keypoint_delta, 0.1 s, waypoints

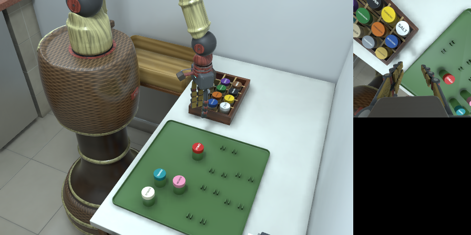R 94 854 1018, 1 100 1, 35 1 -94, 55. Camera 1702, 0 66 75, 100 0 0

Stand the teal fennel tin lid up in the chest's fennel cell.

R484500472498501498498500497
